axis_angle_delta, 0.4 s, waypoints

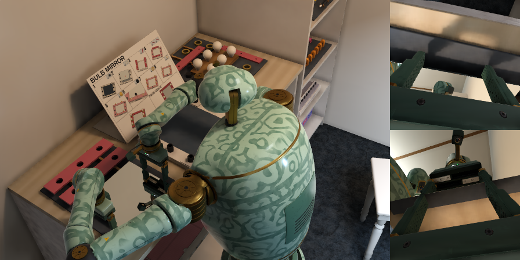R 430 77 817, -2 3 -100, 100 2 -1, 90. L 423 341 817, 1 -3 -100, 100 2 1, 90. Base. Camera -413 806 2029, 48 -55 -68, -78 -62 -5

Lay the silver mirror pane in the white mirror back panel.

right position: 0.1 0.1 0.0
left position: 0.1 -0.1 0.0
